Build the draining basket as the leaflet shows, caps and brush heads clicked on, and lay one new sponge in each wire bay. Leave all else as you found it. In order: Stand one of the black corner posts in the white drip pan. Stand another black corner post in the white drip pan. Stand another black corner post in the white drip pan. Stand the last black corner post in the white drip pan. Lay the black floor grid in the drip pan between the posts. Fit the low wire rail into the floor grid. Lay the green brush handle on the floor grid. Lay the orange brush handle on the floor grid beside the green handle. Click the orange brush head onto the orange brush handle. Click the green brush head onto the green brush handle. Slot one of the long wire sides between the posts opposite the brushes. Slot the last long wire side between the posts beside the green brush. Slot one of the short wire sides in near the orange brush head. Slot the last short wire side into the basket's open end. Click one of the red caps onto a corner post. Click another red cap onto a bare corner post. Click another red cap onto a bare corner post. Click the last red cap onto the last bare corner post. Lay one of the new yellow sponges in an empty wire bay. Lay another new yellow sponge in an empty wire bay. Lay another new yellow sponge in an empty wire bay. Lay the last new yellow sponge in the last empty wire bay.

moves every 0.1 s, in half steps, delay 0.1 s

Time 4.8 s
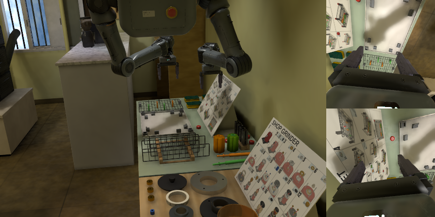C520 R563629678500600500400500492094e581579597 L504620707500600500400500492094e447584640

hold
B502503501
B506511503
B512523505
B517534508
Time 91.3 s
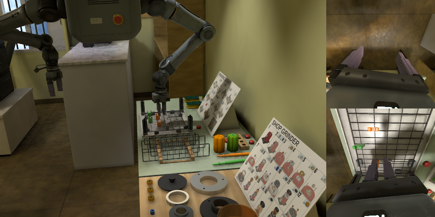C520 R492667679500600500598500522020e556551689 L343628680500600500511500599094e287532641

R510500468500566500500
R510500468500566500500
R512500467500566500500
R510500468500564500500
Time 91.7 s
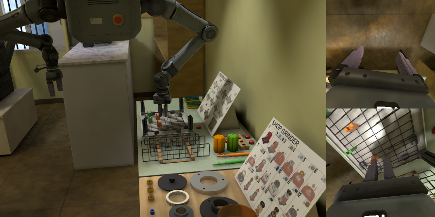C520 R494667672500600499596500471020e558551684 L343628680500600500511500599094e287533641

R510500468500564500500
R510500468500566500500
R510500468500566500500
R509500467500566500500
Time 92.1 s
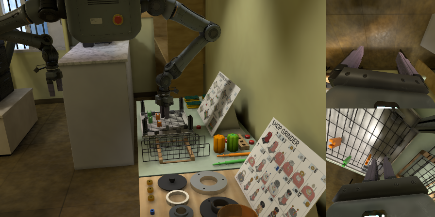C520 R497667664500600499569500428020e561550678 L343628680500600500511500599094e287533641

R510500465500564500500
R513500456500562500500
R521500434500558500500
R527500413500546500500e506500469
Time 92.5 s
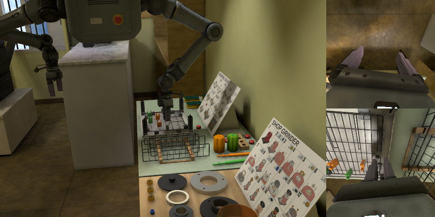C520 R499667655500600499527500404020e563550672 L343628680500600500511500599094e287533641

R532500401500526500500e503504469
R530500405e499512467
R528500412502502499500
R521506431
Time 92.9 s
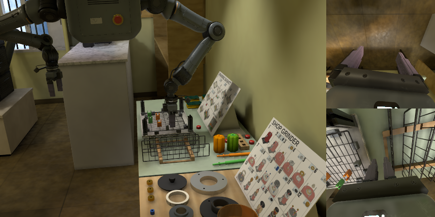C520 R506667634500600499510499400020e564550665 L343628680500600500511500599094e287532641

R514516457
R508524481
R501528494
R500524500
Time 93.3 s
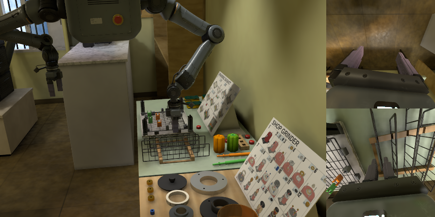C520 R509671626500600500510500400020e562554661 L343628680500600500511500599094e287533641

hold
R501502502
hold
hold
hold
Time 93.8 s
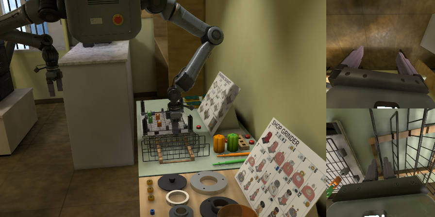C520 R509673626500600500510500400020e561556660 L343628680500600500511500599094e287533641

R500500500
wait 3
R500516500
R500534500
R497542500
R497544500
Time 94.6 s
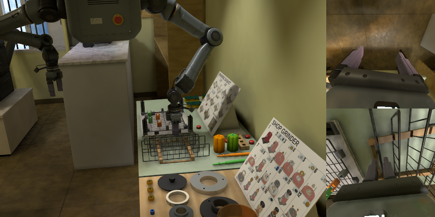C520 R509677626500600500510500400020e560558660 L343628680500600500511500599094e287533641

R500538500
R500526500
R500514500
R500504500
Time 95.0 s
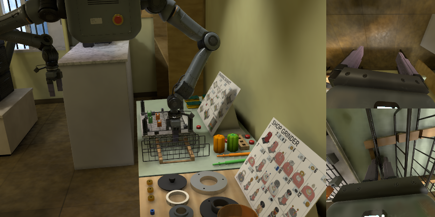C520 R509685626500600500510500400020e557563659 L343628680500600500511500599094e287533641

hold
R500500500500500500480
R500500500
hold
hold
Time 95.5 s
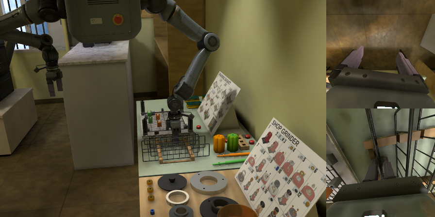C520 R509686626500600500510500400012e556563659 L343628680500600500511500599094e287533641

hold
hold
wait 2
R500482500
R500462500
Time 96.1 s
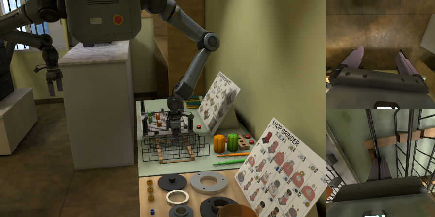C520 R509686626500600500510500400008e556563659 L343628680500600500511500599094e287533641

R502444499
R498434504500498500500e523464512
R484430521500486500500e519466520
R467436545501470502500
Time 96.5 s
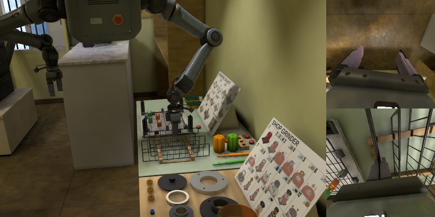C520 R508674626500600500510499401008e561557661 L343628680500600500511500599094e287532641

R451462566501454502500
R442488584500442500500
R444500595500438500500
R459502601500436500500
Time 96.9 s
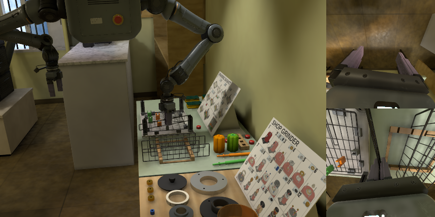C520 R499665640500600500543500409008e562553667 L344628680500600500511500599094e287532641

R482500603500436500500
R498498608498438501500
R505500610498438501500e492482550
R507500609500438500500e488486551
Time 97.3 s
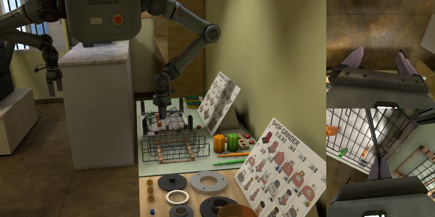C520 R493665666499600500584501445008e560550680 L343628680500600500511500599094e287532641

R508500607499438498500
R507500603499440498500
R507500593500448500500
R505502576500458500500
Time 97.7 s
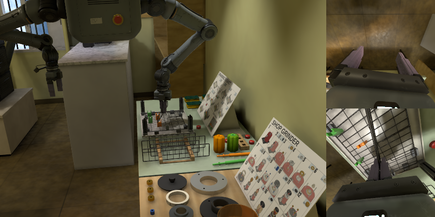C520 R495665687500600500599500484008e558549688 L343628680500600500511500599094e287532641

R504512549500472500500
R500520526502486499500
R500524510502494499500
R501522502
